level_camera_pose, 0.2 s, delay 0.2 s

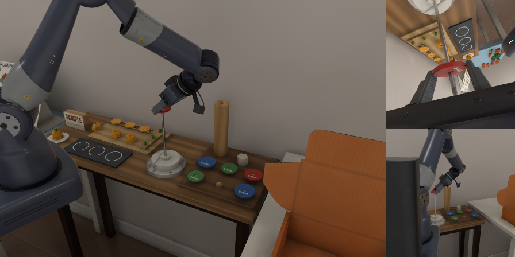R -104 416 885, -60 70 39, -55 0 -84, 55. Camera 648, -1 49 87, 100 2 0
R474604471440570539445500416055

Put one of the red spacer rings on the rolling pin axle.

R474625471440570539445500416045
